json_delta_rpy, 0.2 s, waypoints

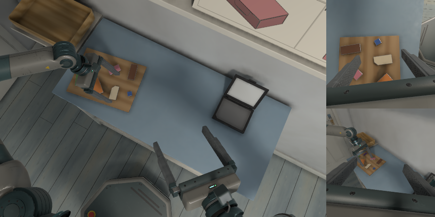R 467 41 411, 39 81 -45, 85 -50 -17, 128. L 505 410 86, 20 -38 -90, -89 -46 0, 113. Base. Camera 368 23 1045, 20 17 -97, 64 -77 0

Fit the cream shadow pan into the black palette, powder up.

{"right": {"position": {"x": 0.1, "y": 0.0, "z": 0.0}, "rotation": {"roll": 0.1, "pitch": -0.1, "yaw": 0.0}}, "left": {"position": {"x": -2.5, "y": -0.7, "z": -19.2}, "grip": 0.69}, "base": {"forward": -0.3, "left": 0.0, "turn_left": 0.0}}
